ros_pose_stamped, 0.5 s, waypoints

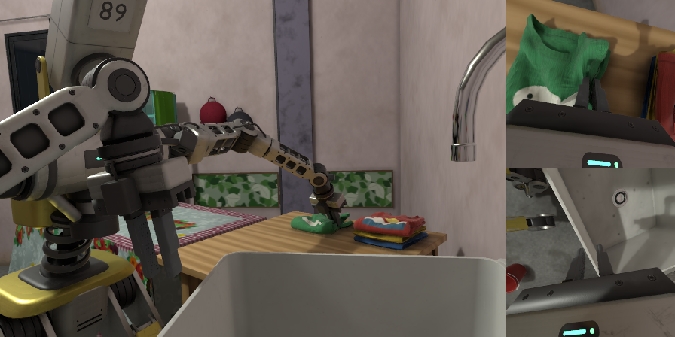R 394 -161 233, 12 12 -99, 97 18 14, 22. L 201 825 31, 6 52 -85, 98 -17 -4, 8. Base. Camera 749 -485 400, -55 82 -12, 83 55 -5
right_pose: {position: {x: 0.3941, y: -0.1613, z: 0.2333}, orientation: {x: 0.635, y: 0.768, z: 0.084, w: 0.010}}
right_gripper: {position: 0.0219}
left_pose: {position: {x: 0.2007, y: 0.8250, z: 0.0314}, orientation: {x: -0.741, y: -0.615, z: -0.196, w: 0.189}}
left_gripper: {position: 0.0078}
base: {forward: 0.0000, left: 0.0000, turn_left: 0.000}

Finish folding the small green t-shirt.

left_pose: {position: {x: 0.1993, y: 0.8252, z: 0.0597}, orientation: {x: -0.736, y: -0.622, z: -0.201, w: 0.175}}
left_gripper: {position: 0.0076}
